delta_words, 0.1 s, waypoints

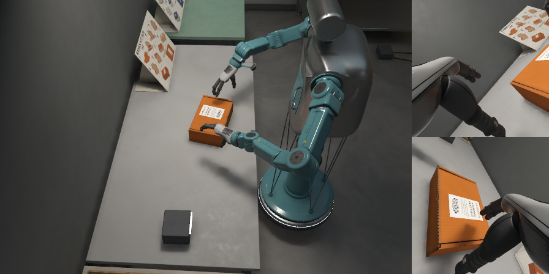R 74 1332 1464, -7 100 -4, -81 -8 -58, 96, tips 15 -11 123, 21 104 125, 4 106 125. L 6 1317 1136, -49 82 30, 70 58 -43, 96, tips 15 12 123, 22 -104 125, 4 -106 125. Base. Camera 1485, -1 76 65, 100 2 0

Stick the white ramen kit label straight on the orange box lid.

R right 31 up 19 away 88 tipnear 1 cw 5 tipleft 1t500499500i500502499m500500500 L left 1 tipaway 0t500500500i500498500m500499500 B500500500
